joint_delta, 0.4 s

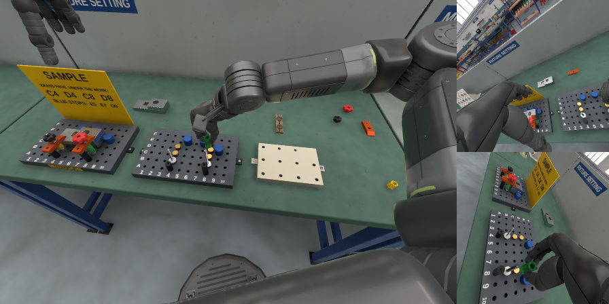R joints 104 36 -103 118 68 -55 53, 429 -32 158, 0 -1 -100, 78 62 0, 11, tips 15 31 124, 24 56 125, 6 58 125, -10 43 56, -22 42 51. L joints 120 42 -72 103 87 -104 60, 429 166 429, 0 0 -100, -100 0 0, 96, tips 15 12 123, 21 -106 124, 4 -106 125, -13 -107 122, -28 -104 102. Torso joints 339. Base. Head -12 51. Camera 73 -15 544, 60 -13 -79, -21 -98 0

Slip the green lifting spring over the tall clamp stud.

R486481489494479519506489t502510498i498494498m500497499r500500500l501500500 L496503499506498503503500 T504 B500500500
